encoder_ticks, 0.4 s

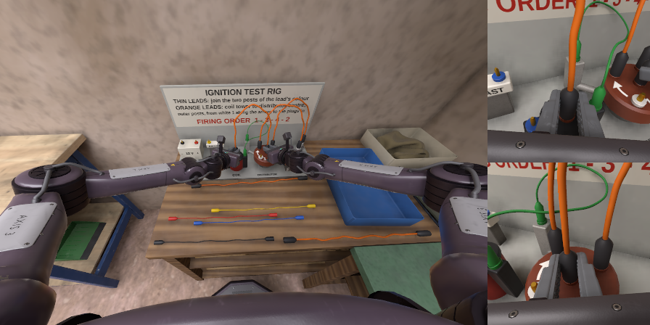R joints 75 48 -108 88 7 -18 -92, 683 -151 120, 83 37 -41, 40 -91 0, 18. L joints 75 31 -107 88 3 -33 -88, 665 3 129, 82 -39 -41, -43 -90 0, 19. Torso joints 735. Base. Head -3 48. Camera 121 -4 645, 67 -4 -74, -6 -100 0
2901,2596,819,3055,2126,1844,1002,18,2906,2401,830,3051,2082,1674,1048,19,735,0,0,2048,2010,2595

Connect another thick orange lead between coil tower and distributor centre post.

2912,2619,821,3095,2112,1832,994,0,2915,2418,835,3083,2071,1664,1047,0,735,1,0,2048,2010,2595
